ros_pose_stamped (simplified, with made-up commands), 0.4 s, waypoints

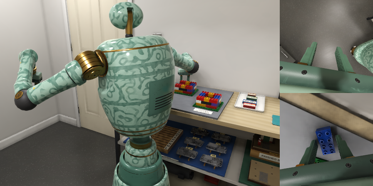R 223 -741 33, 0 0 -100, -63 -77 0, 45. L 519 356 167, 26 0 -97, -65 -74 -17, 45. Base. Camera -722 719 571, 67 -66 -35, -70 -71 -1
right_pose: {position: {x: 0.2230, y: -0.7412, z: 0.0330}, orientation: {x: 0.942, y: -0.335, z: -0.002, w: 0.000}}
right_gripper: {position: 0.0454}
left_pose: {position: {x: 0.5193, y: 0.3563, z: 0.1665}, orientation: {x: -0.926, y: 0.354, z: -0.122, w: 0.046}}
left_gripper: {position: 0.0454}
base: {forward: 0.0000, left: 0.0000, turn_left: 0.000}

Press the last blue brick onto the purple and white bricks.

right_pose: {position: {x: 0.2226, y: -0.7411, z: 0.0331}, orientation: {x: 0.942, y: -0.336, z: -0.001, w: 0.001}}
right_gripper: {position: 0.0000}
left_pose: {position: {x: 0.5190, y: 0.3564, z: 0.1665}, orientation: {x: -0.926, y: 0.354, z: -0.122, w: 0.046}}
